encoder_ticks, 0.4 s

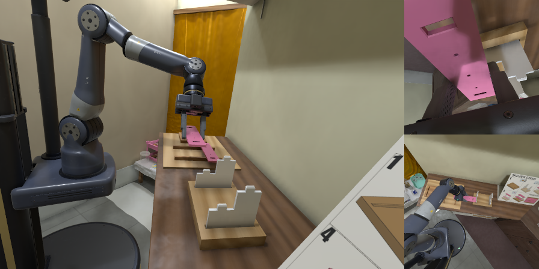R joints 32 17 86 -35 72 84, 362 -328 138, -17 -54 -83, 96 -28 -1, 44. Torso joints 362. Base. Camera 119 -808 301, 47 83 -28, 88 -46 13
2407,2239,3024,1647,2862,3009,44,362,0,0,2048

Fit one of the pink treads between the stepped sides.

2549,2301,2954,1658,2788,2883,34,362,0,0,2048
